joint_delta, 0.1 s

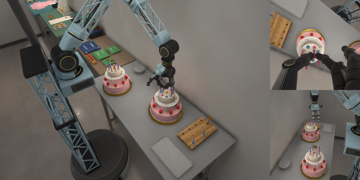R joints -4 46 -52 111 -133 -53 -15, 549 -333 299, -4 7 -100, -51 86 8, 2, tips 0 -15 175, 30 95 176, 0 10 177, -30 95 177. Torso joints 767. Camera 21 -992 1075, 32 65 -69, 86 -50 -8

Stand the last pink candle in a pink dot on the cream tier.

R503502509504506508501498t500507498i500500500m500489495r500500500
